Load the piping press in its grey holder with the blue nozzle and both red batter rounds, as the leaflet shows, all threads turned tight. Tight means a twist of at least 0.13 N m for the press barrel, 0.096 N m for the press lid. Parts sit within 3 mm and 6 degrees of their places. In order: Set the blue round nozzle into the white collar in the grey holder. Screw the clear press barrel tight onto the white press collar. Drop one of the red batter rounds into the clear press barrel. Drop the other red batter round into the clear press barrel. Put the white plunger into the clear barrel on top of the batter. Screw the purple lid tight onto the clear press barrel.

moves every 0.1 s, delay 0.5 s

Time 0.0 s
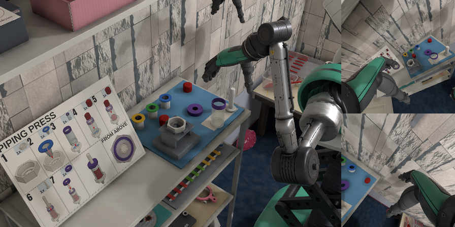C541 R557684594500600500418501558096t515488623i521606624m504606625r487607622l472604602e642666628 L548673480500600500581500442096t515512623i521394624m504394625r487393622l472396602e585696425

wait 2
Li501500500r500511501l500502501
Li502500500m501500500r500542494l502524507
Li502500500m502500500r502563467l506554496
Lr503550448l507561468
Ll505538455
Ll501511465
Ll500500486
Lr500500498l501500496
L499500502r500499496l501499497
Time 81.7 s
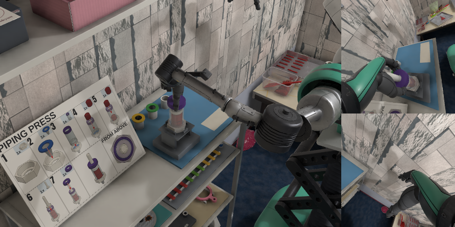C541 R575684619500600500418501558096t515488623i521606624m504606625r487607622l472604602e663672643 L512713510499600501491500400053t515488625i524421625m506420625r490457556l478458551e573677437

L500501500499499499500t500491499i499504500m500505499
L500502500499497499500t500497500i500501500m500502500
L500502500500492499500t500501500i500499500m500499500
L500501499500484499500t500501500i500499500
L500502499499471499500t500502500i500498500m500498500e506537485
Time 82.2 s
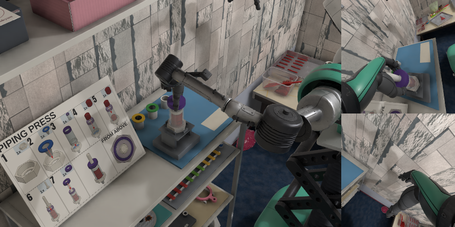C541 R575684619500600500418501558096t515488623i521606624m504606625r487607622l472604602e663672643 L512713510499600501491500400053t515488625i524421625m506420625r490457556l478458551e573677437

L501501500499460499500t500502500i500498500m500498500
L500500502499451500500t500505500i500493500m500494500r500501501l500501501e497570499
L499498502499446500500i500493500m500494500r500501502
L500498500499443500500m500496500r500502506l500501504
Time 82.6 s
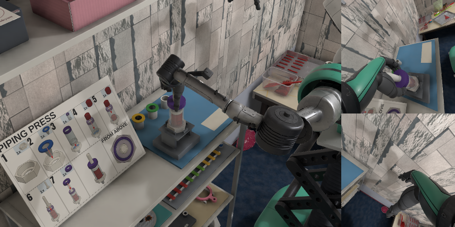C541 R575684619500600499418501558096t515488623i521606624m504606625r487607622l472604602e663672643 L512714510500600500504500400056t515489625i524420625m506418625r490457556l478458551e575679435

L501498500499442500500m500499500r500501504l501501504
L500498500499442500500l501501506e504431498
L499499498499443500500r500502503
L500500500499443500500r500502504l500501504
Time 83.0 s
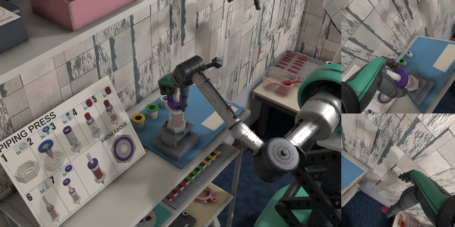C541 R575684619500600500418501558096t515488623i521606624m504606625r487607622l472604602e663671643 L512714510500600500565500424066t515494625i524413625m506412625r490458557l478459551e574703433

L500499501500443500500l500500502
L500499501500443500500r500500502
L499498500500443500500r500499501
L499499500500443500500r500499501
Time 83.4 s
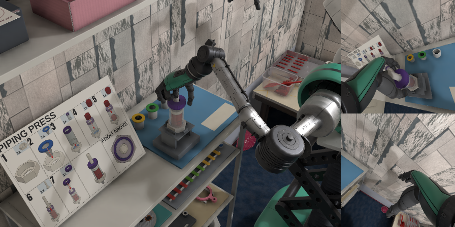C541 R575684619500600500418501558096t515488623i521606624m504606625r487607622l472604602e663672643 L512714510501600500600499497069t515495625i524411625m506411625r490460562l479461557e576680434

L499499500500443500500r500499501
L499499500500443499500
L500499500500443499500
L500499500500458499500
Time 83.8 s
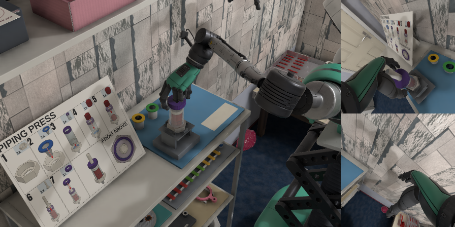C541 R575684619500600500418501558096t515488623i521606624m504606625r487607622l472604602e663672643 L512713510500600500569500572069t515495625i524411625m506411625r490461565l478461559e572655455

L500499499500481500500
L500499498500495500500
hold
hold
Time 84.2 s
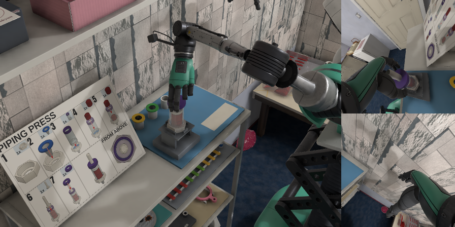C541 R575684619500600500418501558096t515488623i521606624m504606625r487607622l472604602e663672643 L512713511500600500492500600069t515495625i524411625m506411625r490460566l478461559e566652474

L500500500500501500500
Li499501500
L500500500t500494500i499507500m500506500
L500500500500501500500t500489500i500512500m500512500
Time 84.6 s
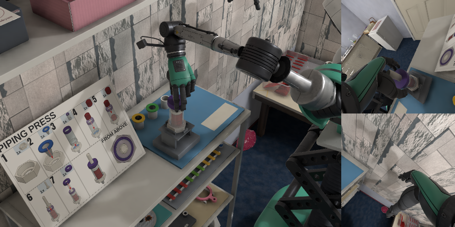C541 R575684619500600500418501558096t515488623i521606624m504606625r487607622l472604602e663672643 L512713511500600500475500597069t515495624i524411625m506411625r490460566l478461559e564653477

L500500501500506500500t500489500i500511500m500512500
L500500501500512500500t500498500i500501500m500501500
L500500500500525500500t500494500i499501500m500500499r500500498l501500499
L500501500501542500500t501489499i499503500m500502499r500500497l501500497
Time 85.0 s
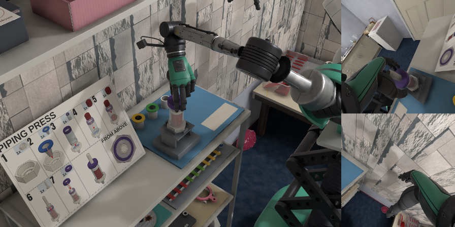C541 R575684619500600500418501558096t515488623i521606624m504606625r487607622l472604602e663672643 L512713511500600500475500597066t515494625i523413625m506413625r490460566l478461559e564653477

L501500500501552501500i500505500m500504499r500500497
L501500499500554501500t501489499i500508499m500507499r500500497l501500497
L501501499500554501500t500489499r500500497
L500501500500555500500r500500497l500500498
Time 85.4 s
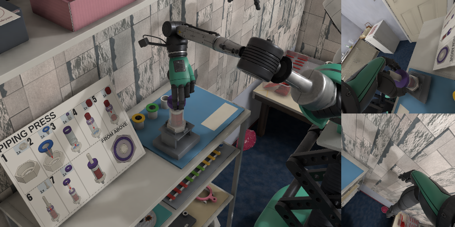C541 R575684619500600499418501558096t515488623i521606624m504606625r487607622l472604602e663672643 L511713511500600500495500600055t515489625i524419625m506418626r490460566l479461559e566652474

L500501500500555500500r500500497l500500498
L501501500501555500500
L501501500501555500500r500499497l500499498
L501501500500555501500
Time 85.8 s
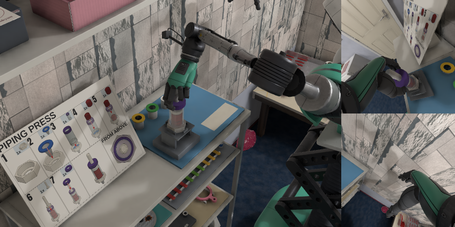C541 R575684619500600499418501558096t515488623i521606624m504606625r487607622l472604602e663672643 L512714511500600500566500575053t516488625i524420625m506419625r490460562l479460556e572654456

L501501500500555501500e494593490
L500502501500555500500r499499499l500499499
L500502499500555500500
L501502500500555500500
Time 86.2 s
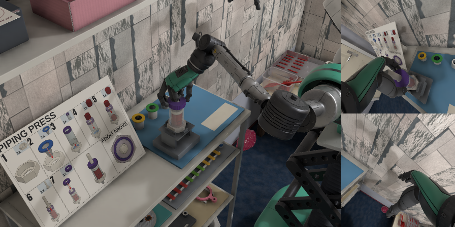C541 R575684619500600499418501558096t515488623i521606624m504606625r487607622l472604602e663672643 L512714511501600500600499504053t515488625i524420625m506419625r491460559l479460553e576675435

L501502499500552500500r500499499l500499499
L500502497500546500500e506430498
L499501496501541500500
L499502499501545500500
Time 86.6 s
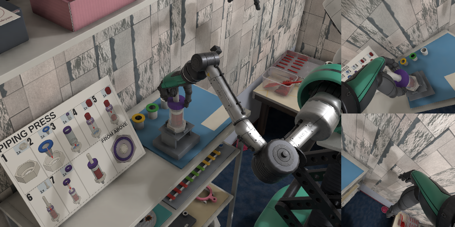C541 R575684619500600500418501558096t515488623i521606624m504606625r487607622l472604602e663672643 L512714511500600500572500431053t515488625i524420625m506420625r490459557l478459552e574703433

L499501499500549500500t497488499r500499500
L500501500500535499500t494489499
L501500501500515499500t491489498
L501500500500504500500
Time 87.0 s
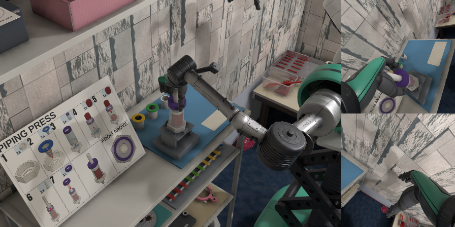C541 R575684619500600500418501558096t515488623i521606624m504606625r487607622l472604602e663672643 L512714510500600499511499401053t517488625i524420625m506420625r490458556l478458551e575681434

Lt489488498m502505499
hold
hold
hold
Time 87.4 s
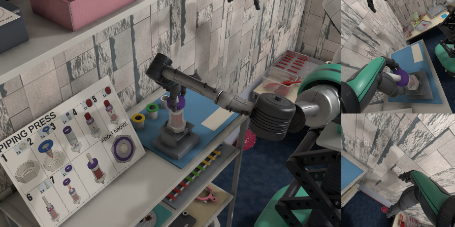C541 R575684619500600500418501558096t515488623i521606624m504606625r487607622l472604602e663672643 L512714510500600500465500406052t520487625i523420625m505420625r490457556l478458551e570672444

hold
L501500500
Lt494489499i500505500
Lt497495500i500503500m501502500
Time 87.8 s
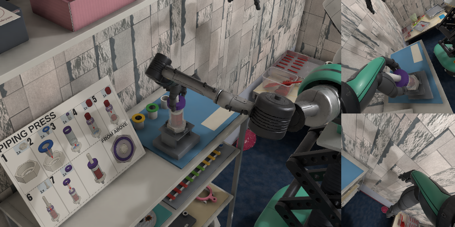C541 R575684619500600500418501558096t515488623i521606624m504606625r487607622l472604602e663672643 L512714510500600500465500406053t517487624i524420625m506419625r490457556l478458551e570672444

L500500500500500500500t501500500i499500500m499500500
Lt500501500i500499500m500499500
Lt500501500i500498500m500498500
L502494500500498500500t499502500i500498500m501498500
L503483500500494500500t499503500i500497500m500497500
L510471498500489500500t499508500i500491500m500492500r500501502l500500502
L519462496500485499500t499508500i500491500m500491500r500502506l501502505
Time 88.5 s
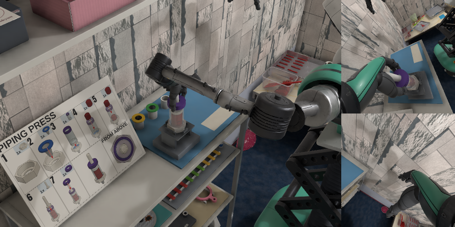C541 R575684619500600500418501558096t515488623i521606624m504606625r487607622l472604602e663672643 L512714510500600500465500406055t518489625i523419625m505419625r490457556l478458551e570672444

L529461494500482499500t499506500r500501504l501503506
L537465492500481500500l500501503
L541474492500482500500t499501500i500499500r500502503l500500502
L541483493500484499500r500502504l500500502
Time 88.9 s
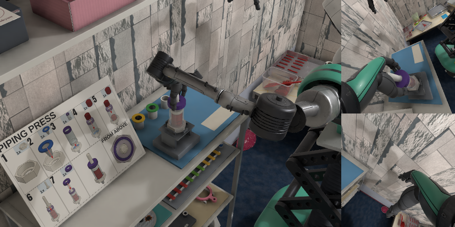C541 R575684619500600499418501558096t515488623i521606624m504606625r487607622l472604602e663672643 L513710510500600500471500404061t517491625i524416625m506416625r490457556l478458551e572672441

L533492495499487499500
L523499496499491499500r500500502
L514501496499495499500l500500501
Lr500499501
